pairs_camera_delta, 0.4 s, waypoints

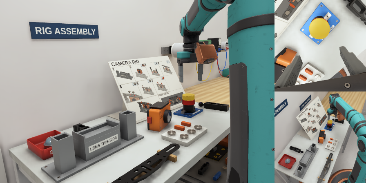R 239 -57 926, 5 98 21, 98 -9 17, 78. Camera 323, -5 -98 -21

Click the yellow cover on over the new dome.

done
